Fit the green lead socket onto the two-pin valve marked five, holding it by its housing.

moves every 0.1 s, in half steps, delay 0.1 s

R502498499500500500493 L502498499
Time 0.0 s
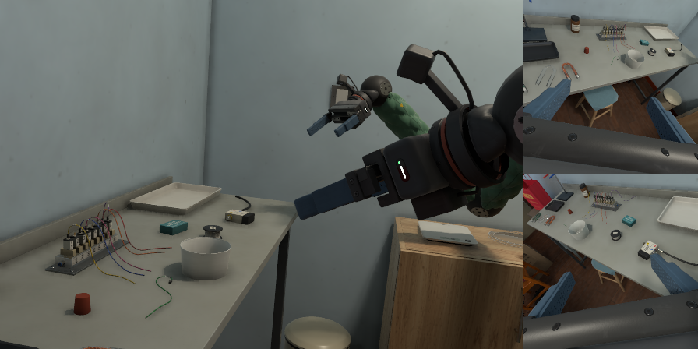C510 R541531567430555454451510586110e678576612 L522531374442548566572492569110e643578287

R494502489502498499500
R483508473504496498489
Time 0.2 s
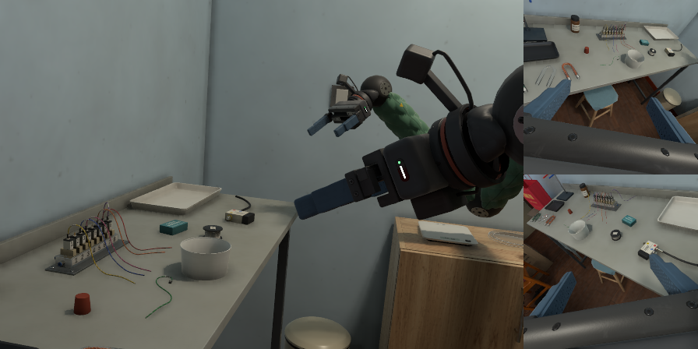C510 R541531567430555454451510586103e678576612 L522531374442548566572492569110e643578287

R467516452507492496500
R456522435509490495492
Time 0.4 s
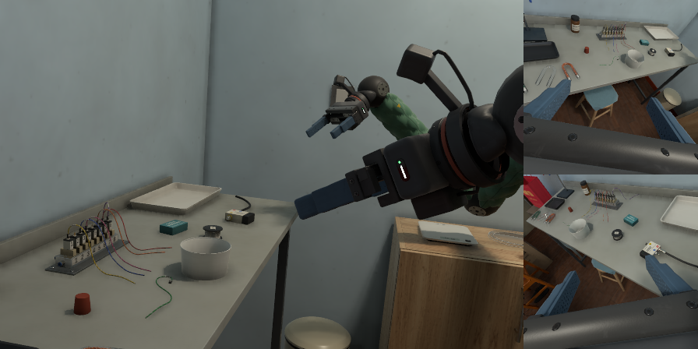C510 R538533563432557454449509586096e676575613 L522531374442548565572492569110e643578287

R447528424511488494500e412488502
R443530417511486492493e400496493
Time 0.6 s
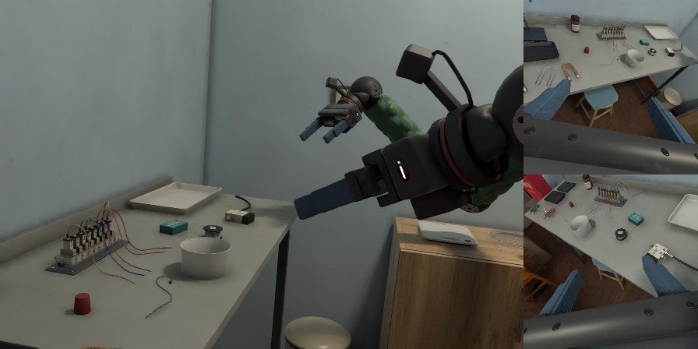C510 R533536556435560453446507584088e670574614 L522531374442548565572492569110e643578287

R441530413511484492500e391502484
R442530415512486493493e393504474
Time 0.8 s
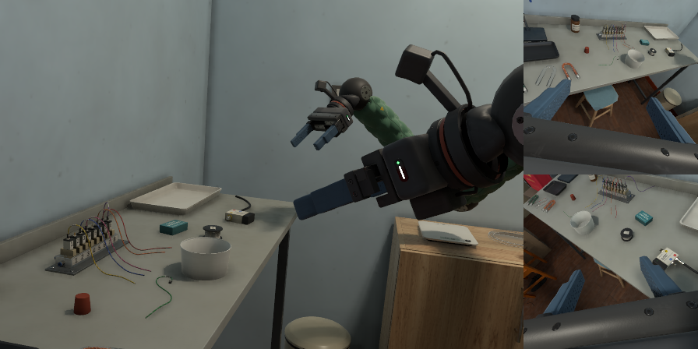C510 R527539548439564452442505581081e660573614 L522531374442548565572492569110e643578287

R441532416512486493500e392510465
R442528418512486493492e393508458 L504496500
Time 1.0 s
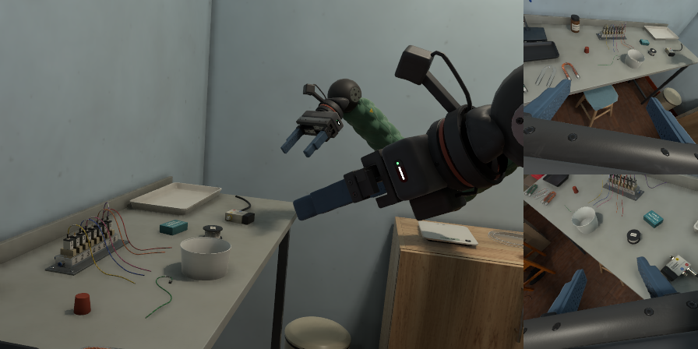C510 R520543539444567452438503578074e649574611 L522531374442548565572492569110e643578287

R443530417511486492500e394510453
R442530415511486492493e394508448
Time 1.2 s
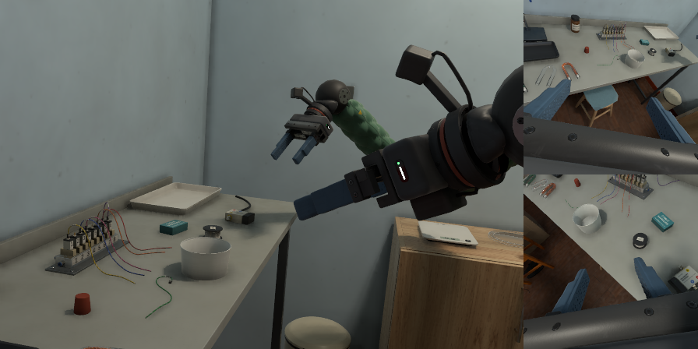C510 R514546530448571452434502575066e639574608 L522531374442548565572492569110e643578287

R441532416512486493500e399506444
R441530421511486494493e404504441
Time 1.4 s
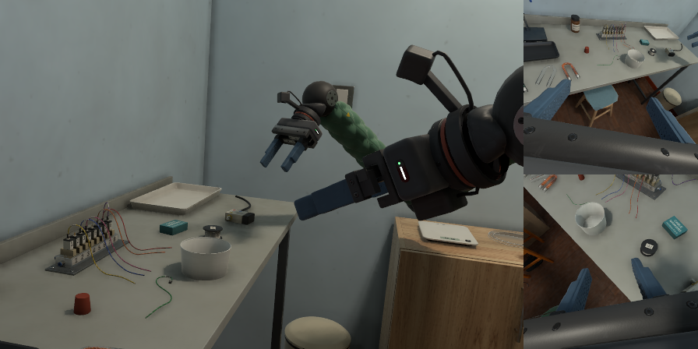C510 R507550522453575453430501571059e628575603 L522532373442548565571492569110e644578287

R443528420511486494500e406502437
R443530420512486493492
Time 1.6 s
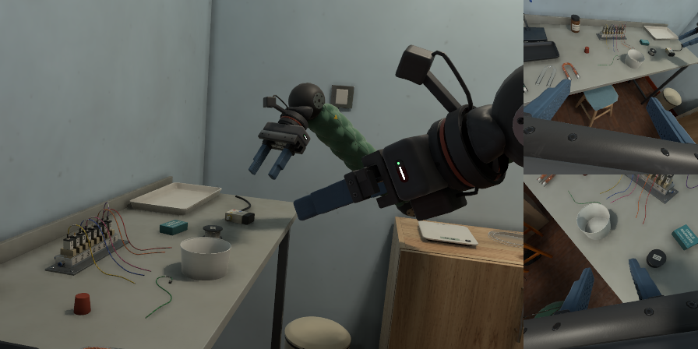C510 R501553513457577453426500568052e619575597 L522532373442548566572492569110e644578287

R442530418512486493500
R441530421511486492493
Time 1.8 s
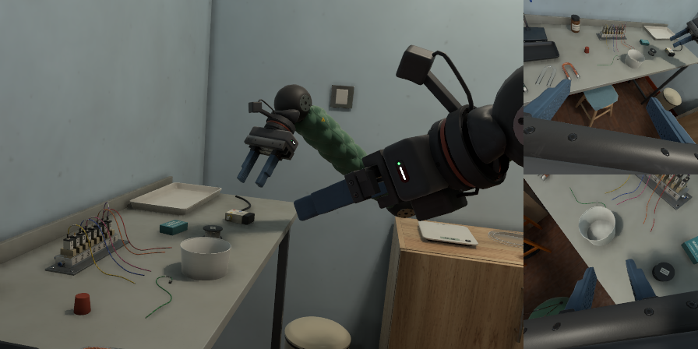C510 R494557504462581455423499564044e609575591 L522532373442548566572492569110e644578287

R442530422511486492500
R444530421512486493493e418488424
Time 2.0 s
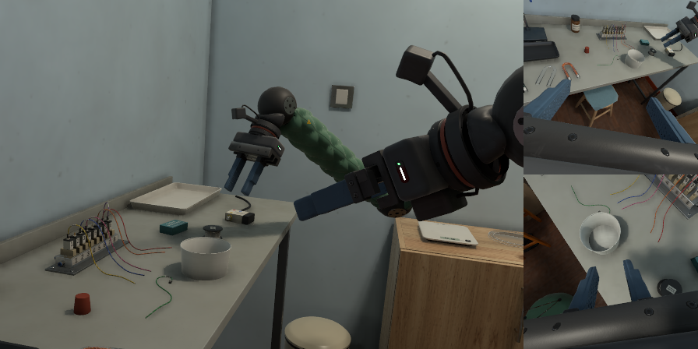C510 R488560496467584456420499560037e600574584 L522532373442548566572492569110e644578287

R445528425514484492500e419484423
R455526434516482491492
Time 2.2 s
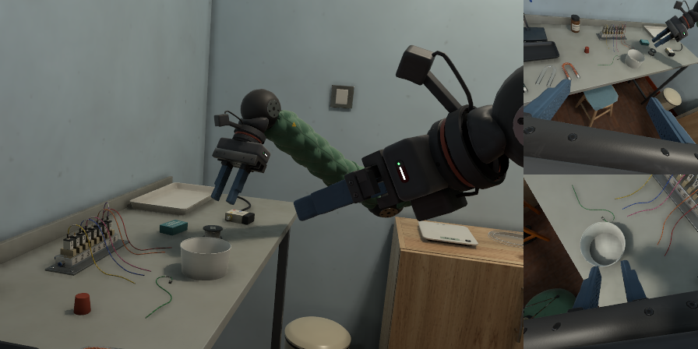C510 R482564487471586459417499555030e592572577 L522532373442548566572492569110e644578287

R459524441516480491500
R459528442515482490500
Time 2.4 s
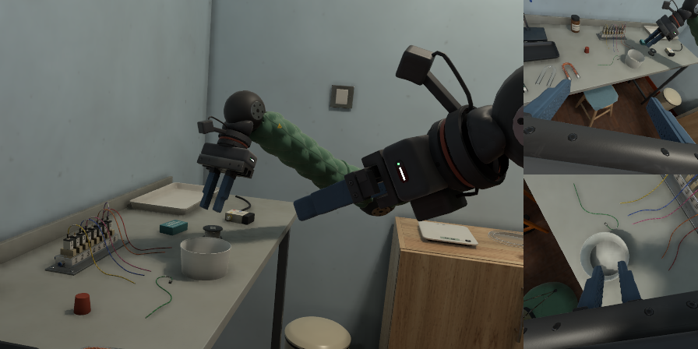C510 R477567481477590462413499549022e584570570 L522532373442548566572492569110e643578287

R457536437511486492500
R456546433507492496500e455492422
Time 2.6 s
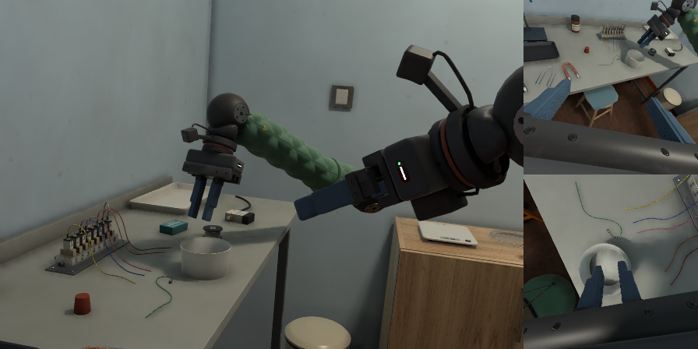C510 R472570474483592466410500543022e578566564 L522532373442548566572492569110e644578287

R461560432504496500500
R466570439503496501500
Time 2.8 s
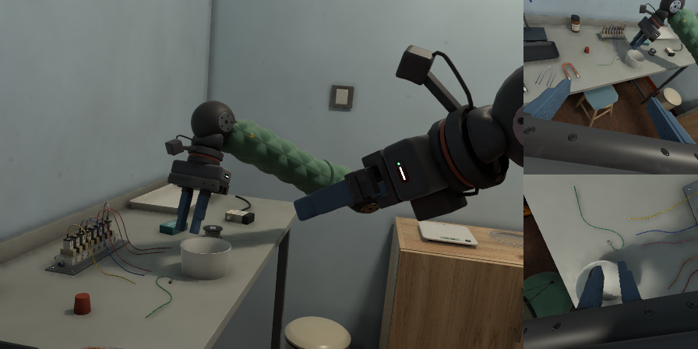C510 R467576467485593467409500541022e573565558 L522532373442548566572492569110e644578287

R479566457502498499500
R492558473502498499500
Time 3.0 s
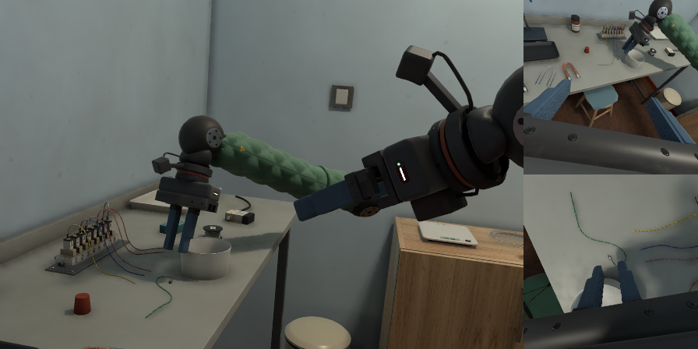C510 R464584461486594468408500540022e571566551 L522532373442548566572492569110e644578287

R500534487
R503514496
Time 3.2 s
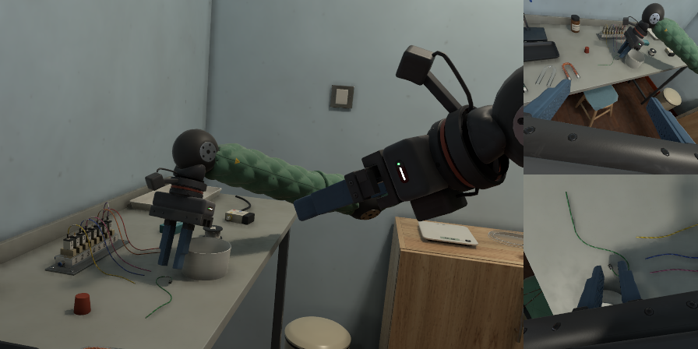C510 R463589458487594469408501539022e570567548 L522532373442548566572492569110e644578287

hold
hold
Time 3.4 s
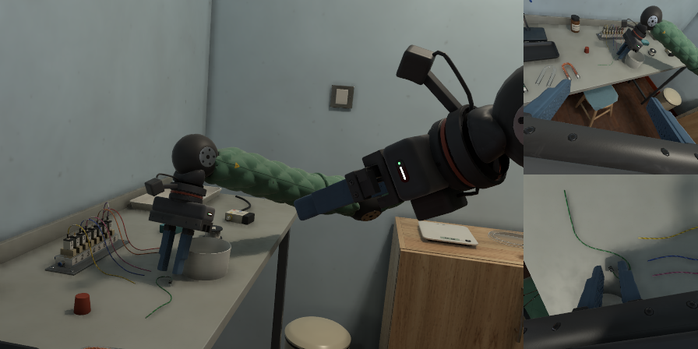C510 R463590458487594468408500539022e570567547 L522531373442548566572492569110e644578287

hold
R503498501
hold
